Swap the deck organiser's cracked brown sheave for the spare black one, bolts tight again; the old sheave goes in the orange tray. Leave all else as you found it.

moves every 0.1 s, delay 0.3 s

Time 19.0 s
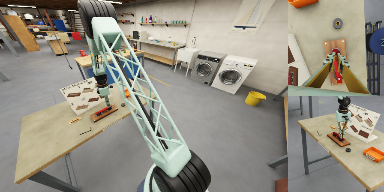C538 R410673435500600499551499414007e458500374

R500500500500461500500
R500500500500460500500
R500500500501466500500
R500500500500477500500
R500500500500487500510
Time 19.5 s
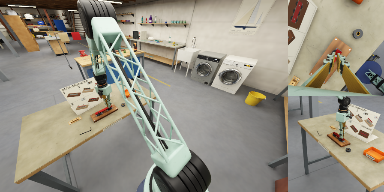C538 R410673435500600499596500474007e457499373

R500500500500494500509
hold
hold
R500500500500508500500
R500500500500524500500
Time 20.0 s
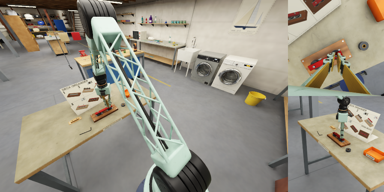C538 R410673435500600500599500513015e457499373

R500500500500536500500
R500500500500540500500
R500500500500540500500
R500500500500539500500
R500500500499539500500
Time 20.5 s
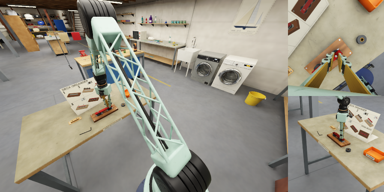C538 R410673435500600500598500482017e457499373

R500500500499540500500
R500500500500540500500
R500500500500539500500
R500500500500539500500
R500500500500539500500
